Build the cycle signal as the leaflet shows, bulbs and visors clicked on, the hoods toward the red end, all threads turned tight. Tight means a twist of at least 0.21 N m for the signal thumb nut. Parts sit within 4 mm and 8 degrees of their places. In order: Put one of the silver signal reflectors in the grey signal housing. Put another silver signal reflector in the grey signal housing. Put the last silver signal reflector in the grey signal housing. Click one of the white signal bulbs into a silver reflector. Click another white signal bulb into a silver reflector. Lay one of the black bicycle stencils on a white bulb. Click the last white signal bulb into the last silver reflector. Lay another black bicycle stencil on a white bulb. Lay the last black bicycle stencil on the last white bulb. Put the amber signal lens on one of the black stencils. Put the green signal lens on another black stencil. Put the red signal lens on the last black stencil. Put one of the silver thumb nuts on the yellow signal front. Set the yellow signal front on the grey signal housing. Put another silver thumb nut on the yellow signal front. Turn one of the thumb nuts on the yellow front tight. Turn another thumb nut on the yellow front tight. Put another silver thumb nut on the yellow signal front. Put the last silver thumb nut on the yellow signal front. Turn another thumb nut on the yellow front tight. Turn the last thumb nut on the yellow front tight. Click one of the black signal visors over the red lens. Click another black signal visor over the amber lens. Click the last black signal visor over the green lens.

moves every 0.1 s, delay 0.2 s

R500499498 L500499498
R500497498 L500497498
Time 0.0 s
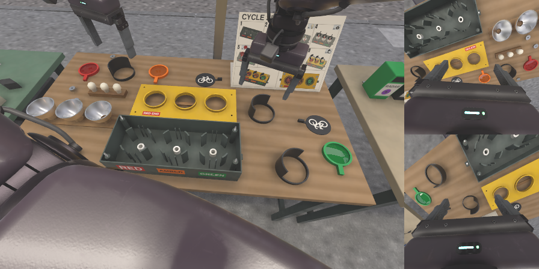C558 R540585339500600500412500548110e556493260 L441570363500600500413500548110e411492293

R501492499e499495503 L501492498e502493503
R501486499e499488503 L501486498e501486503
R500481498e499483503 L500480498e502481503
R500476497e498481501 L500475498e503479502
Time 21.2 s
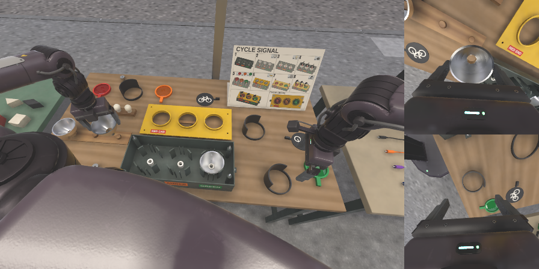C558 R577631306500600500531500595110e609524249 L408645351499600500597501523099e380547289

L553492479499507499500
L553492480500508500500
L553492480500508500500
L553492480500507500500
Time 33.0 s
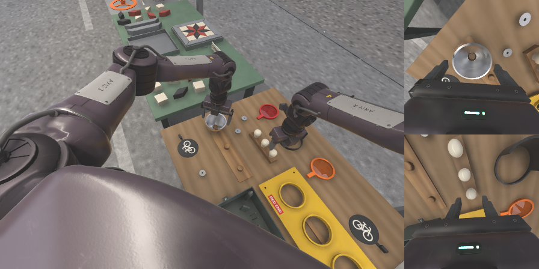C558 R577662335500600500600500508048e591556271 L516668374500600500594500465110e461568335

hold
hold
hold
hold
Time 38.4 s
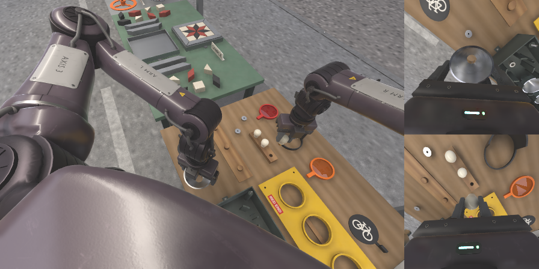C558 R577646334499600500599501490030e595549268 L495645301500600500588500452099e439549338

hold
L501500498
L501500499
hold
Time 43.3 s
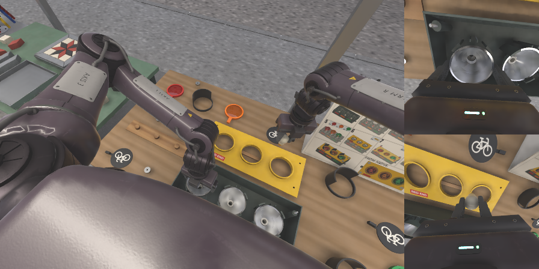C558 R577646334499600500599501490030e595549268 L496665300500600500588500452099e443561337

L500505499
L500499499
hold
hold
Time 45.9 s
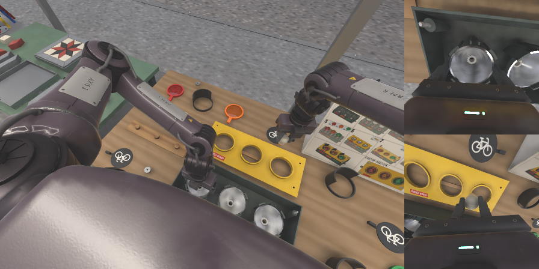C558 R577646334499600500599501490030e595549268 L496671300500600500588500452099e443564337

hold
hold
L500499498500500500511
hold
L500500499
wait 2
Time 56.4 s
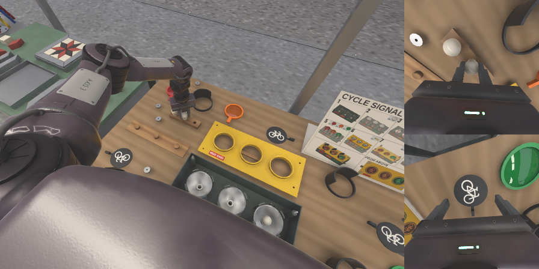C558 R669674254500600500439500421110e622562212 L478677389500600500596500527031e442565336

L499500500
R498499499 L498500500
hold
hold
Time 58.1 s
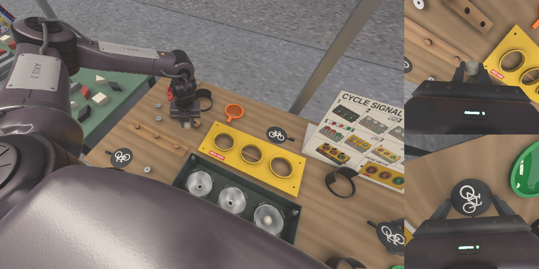C558 R671686254500600500439500421099e620571220 L485653352500600500600500495031e421550333

L512487446500514500500
L512488446499514501500
L511491446499514501500e521499508
L511497446499514500500e526501509
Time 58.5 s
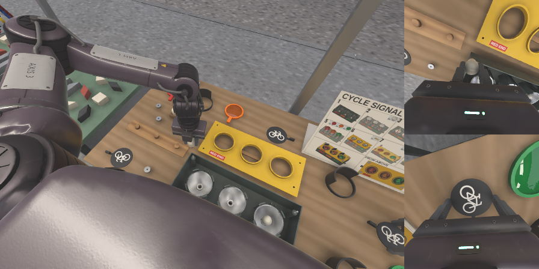C558 R671686254500600500439500421098e620571220 L490647328500600501597500474031e424550334

L510510450500512500500e531509510
L508525457500510500500e532519508
L505539473500507499500e524526502
L501548488e515528498
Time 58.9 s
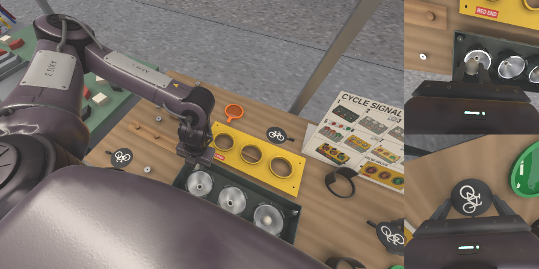C558 R671686254500600500439500421099e619571221 L494650306499600500590501456031e437554338

R498500499 L499542497500501500500
L499530500
L498515500
L498504500
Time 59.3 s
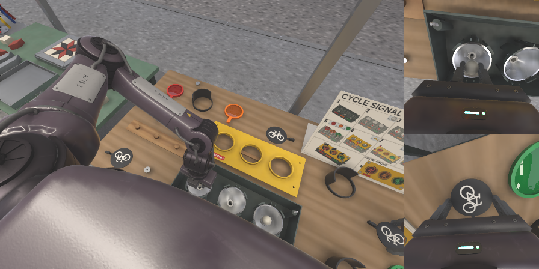C558 R671686254500600500439500421099e619571220 L495668300499600500587501451031e442565337

hold
hold
hold
L501499499
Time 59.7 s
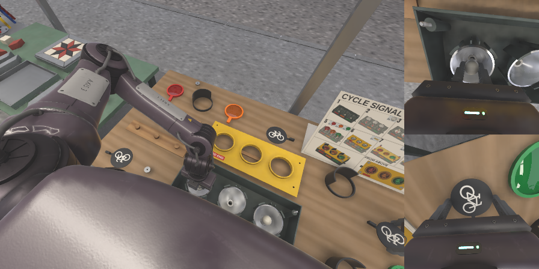C558 R671686254500600500439500421099e619571220 L495671301499600500587501451031e441565337

hold
L500500499
L500501500
L499503500
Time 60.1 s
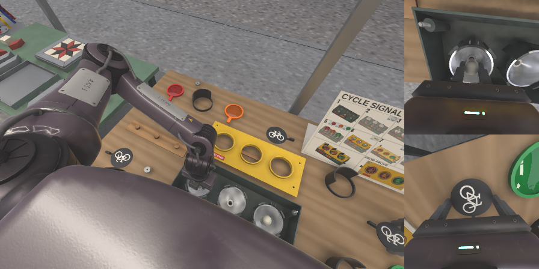C558 R670686254500600500439500421099e619571220 L496671300499600500587501451031e442565337

L499505499
L499505499
L499505500
L499505500
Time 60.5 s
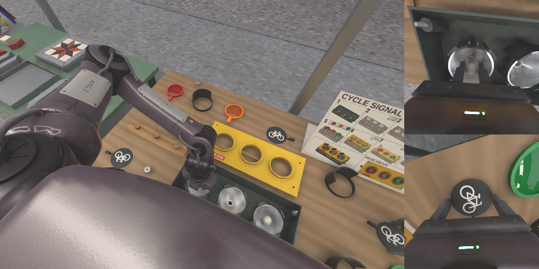C558 R670686254500600500439500421099e619571220 L496672300499600500587501451031e442566337

L499505500
L499505499
L499505499
L499505499
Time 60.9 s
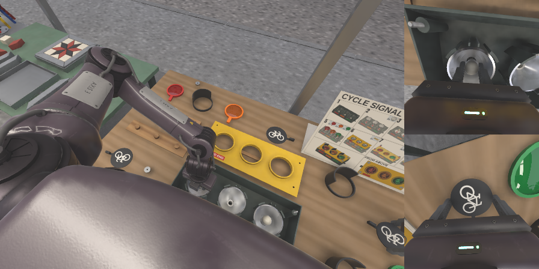C558 R671686254500600500439500421099e619571220 L496675301499600501587501451031e443568336

R499499499 L499500500
hold
R499499500
L499500499
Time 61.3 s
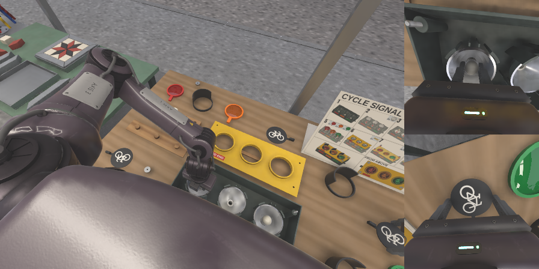C558 R671686254500600500439500421099e619571221 L496675301499600500587501451031e443568336

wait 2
L499503499
L499507499
L499510499
L499512499
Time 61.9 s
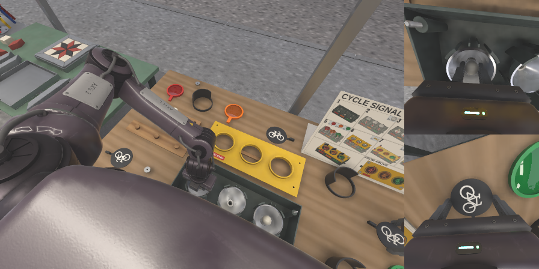C558 R671686254500600500439500421099e619571221 L496676301499600501587501451031e443568336

L499512499
L500511499
L499506499
L499501499
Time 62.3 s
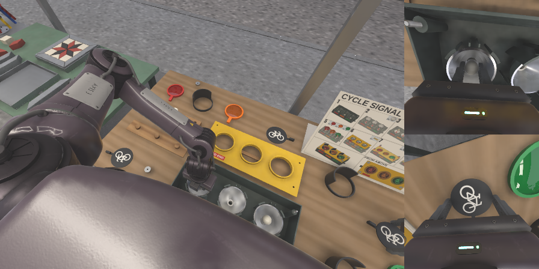C558 R671686254500600500439500421099e619571222 L496676301499600501587501451031e443569337

L499499499
hold
hold
L500499499499500500510
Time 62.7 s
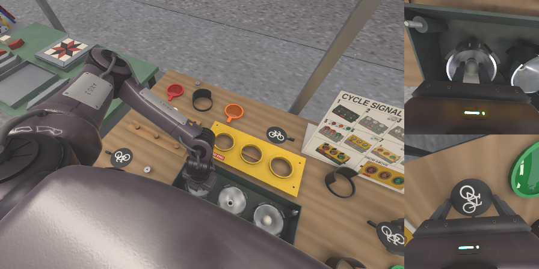C558 R671686254500600500439500421099e619571220 L496675300500600501587501451031e442568336

L500499499499500500508
hold
L499500499500500500500
L498498500
L498486500
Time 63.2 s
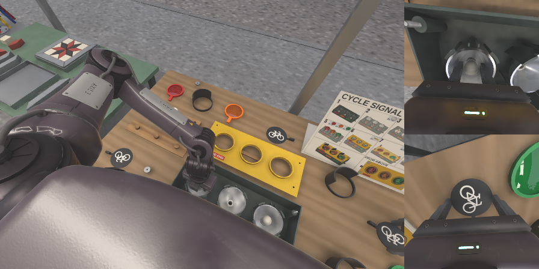C558 R670686254500600500439500421099e619571221 L496675300500600500587500451041e442568336

L499472501500500500510
L497460506
L494454515
L489464530
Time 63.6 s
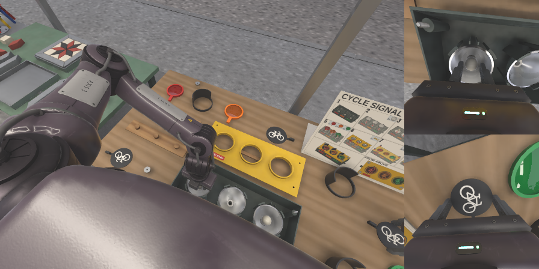C558 R671686254500600500439500421099e619571221 L496667301500600500587500451039e439562337

L484479543e465477495
L481493551e468484492
L480502553e474490492
L480506553
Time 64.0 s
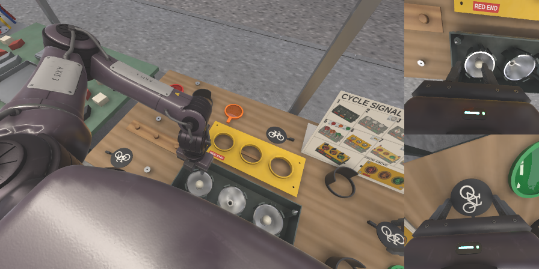C558 R671686254500600500439500421099e619571221 L491653316500600500587500451049e425553335

L481506553
L480506552
L480505552
L481505553
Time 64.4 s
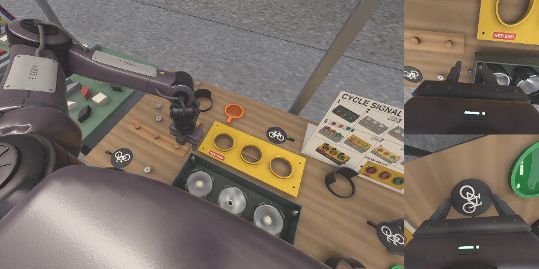C558 R671686254500600500439500421099e619571220 L483656340499600500587500451049e418551332

L481506553
L481506552
L481505551
L481505552e523501508
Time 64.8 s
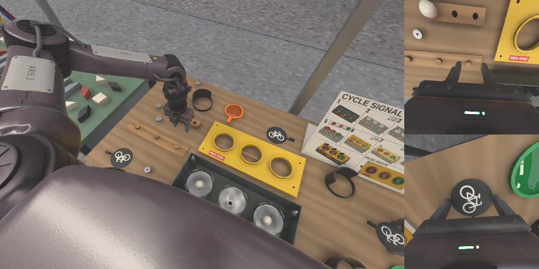C558 R671686254500600500439500421099e619571220 L475659364499600500587500451049e420552333

L481506551
L483504548
L484504540
L491501523
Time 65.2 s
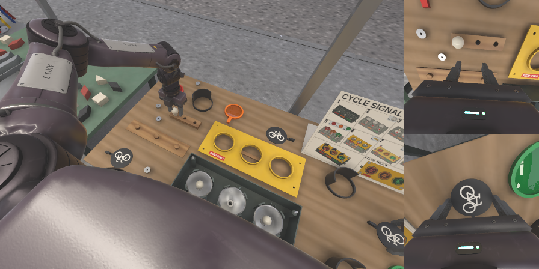C558 R671686254500600500439500421099e619571220 L467662388500600499587500451049e431554336

L496500506501499500500
L498499499
hold
hold
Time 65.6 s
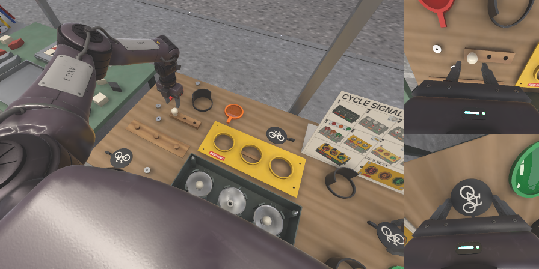C558 R670686254500600500439500421099e619571220 L464663396500600500588500452049e435556337

hold
L500519499
L501537498
L501536498
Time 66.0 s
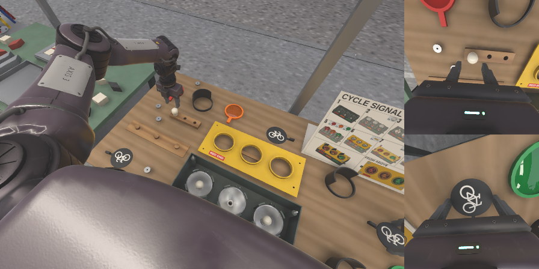C558 R671686254500600500439500421099e619571220 L465663397500600500588500452049e437558337

L501524499500500499500
L499511498
hold
L499499498
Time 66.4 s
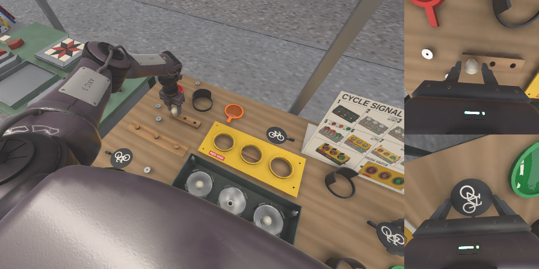C558 R670686254500600500439500421099e619571220 L465677396500600500588500452049e443566336

L499499498500500500476
hold
hold
hold
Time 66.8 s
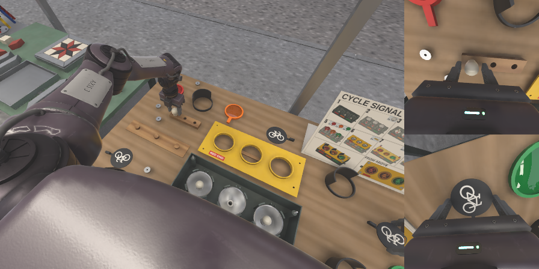C558 R671686254500600500439500421099e619571220 L465677396500600500588500452049e443566336

hold
hold
L500499499500500500492
hold
L499499498
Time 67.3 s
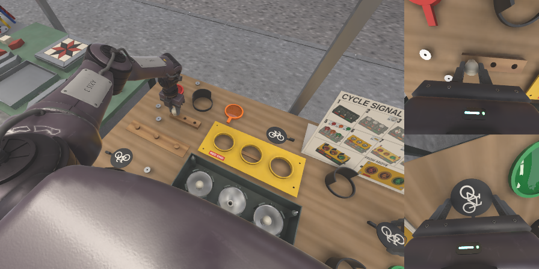C558 R671686254500600500439500421099e619571220 L465677396500600500588500452031e443566336

hold
hold
hold
hold
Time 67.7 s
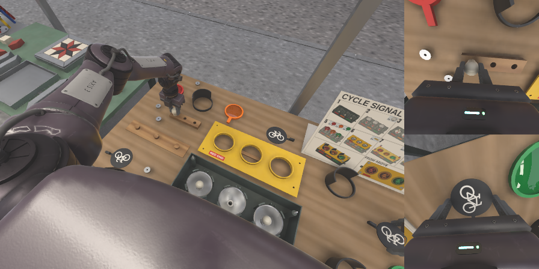C558 R671686254500600500439500421099e619571220 L465677396500600500588500452031e443566336

hold
L499499498
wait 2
R491490492 L499486498
R483481484 L500472495500501500500
R475476475 L506465482500503500500
R466476468 L513466467500505500500
R463477466 L518473458500507500500
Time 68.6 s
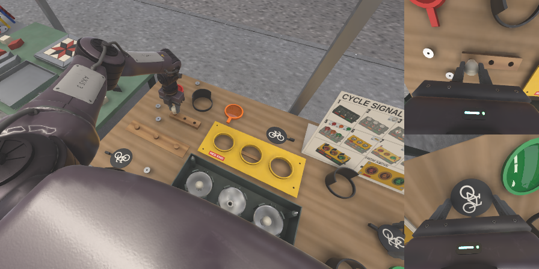C558 R665681249500600500439500421099e622563205 L466670394500600500587500451031e435558336

R462478467 L521483453499509500500
R463479467 L523489452499509500500
R463480468 L523492452500509500500e493493498
R463479467 L522493451500509500500e498493500
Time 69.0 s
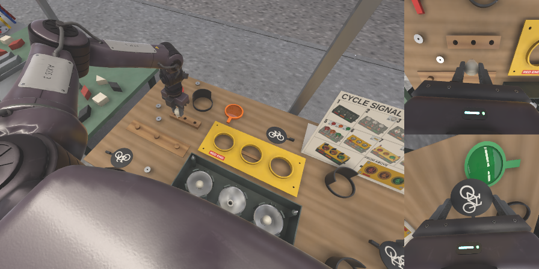C558 R650671235501600500439500421099e618554182 L474659376500600500581500441031e425552335

R463478466 L523492451499509500500
R463479466e475485461 L522492450499509500500
R463480466e472487464 L523493450500509499500
R467481470e472487469 L523493451500509499500
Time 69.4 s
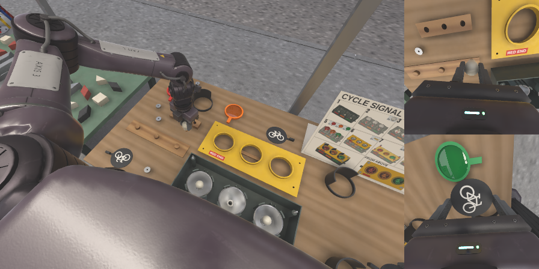C558 R634662220501600500439500421099e608546164 L485656354499600500572500430031e424549335

R472484474 L523493451499509500500
R483491486 L523493452499509500500
R494497496 L522493452500509500500
L523493451500509500500
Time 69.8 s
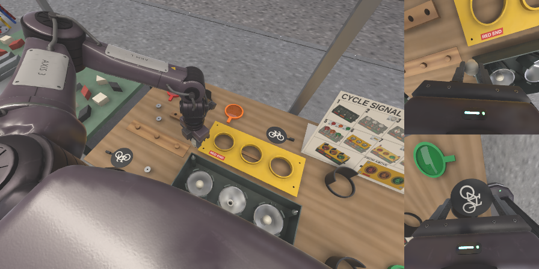C558 R621654209500600500439500421099e597541153 L495653332500600500561500421031e431550337

L523493451499509500500
L523492451500509500500e542500506
L522492450500509500500e548499503
L522492450500509500500e553497499
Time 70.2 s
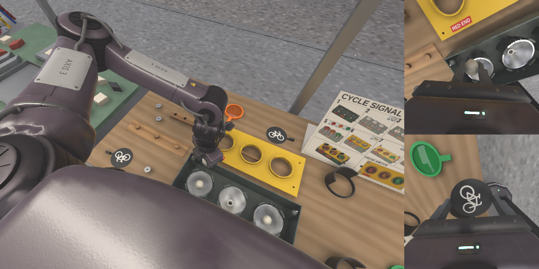C558 R620654208500600500439500421099e597540153 L505650310500600500550500413031e447551339

L522493451500509500500e558493494
L522495451500509500500e558496489
L521499452499508500500e556497483
L518509462499507499500e548497482
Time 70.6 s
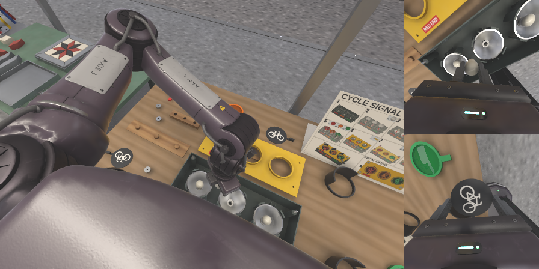C558 R620654208500600500439500421099e596540153 L515646288500600501537501407031e472549336

L511517473500505499500
L504512486
L500503496500501500500
L498500500
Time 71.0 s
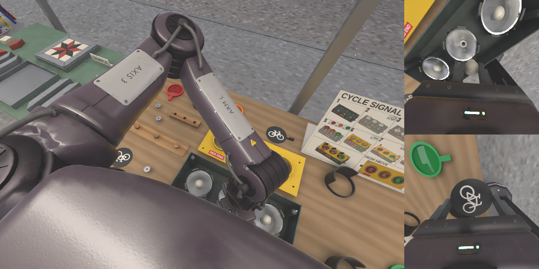C558 R619654209500600500439500421099e596540153 L522651273500600500528500404031e487550330

hold
hold
hold
R499499498 L499500500
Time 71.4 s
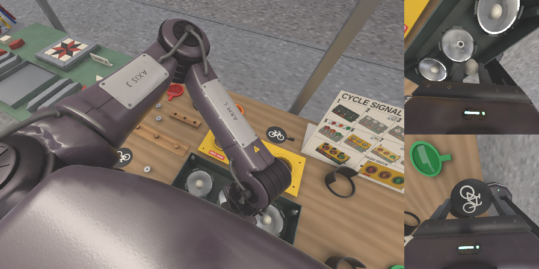C558 R620653209500600500439500421099e596540153 L522651273500600500528500404031e488550329

R499499498 L499500501
hold
hold
hold
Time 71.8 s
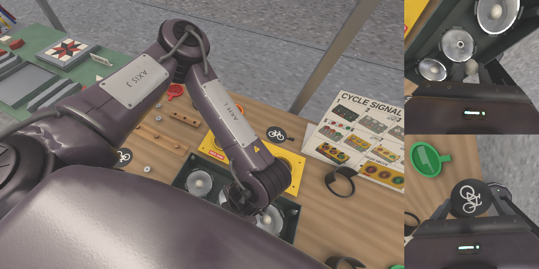C558 R620654208500600500439500421099e596540153 L522651273500600500528500404031e488550330

B500499503
B501495510
B502490522
B503485533
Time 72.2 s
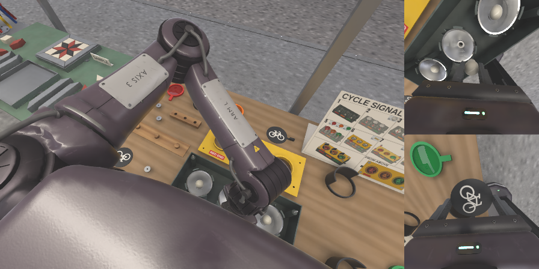C558 R620653208500600500439500421099e596540153 L522651273500600500528500404031e488550329

B505481543
B506477552
B507474560
B508471567
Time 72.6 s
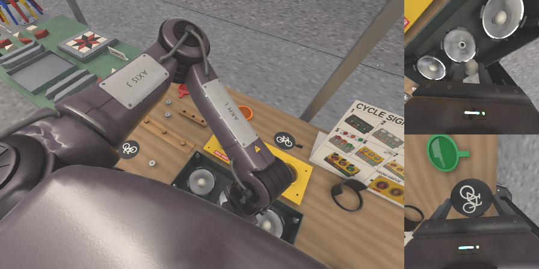C558 R620654208500600500439500421099e596540153 L523651273500600500527500404031e488550330

R498499500 B508469571
B508468574
B509467576
B509467576
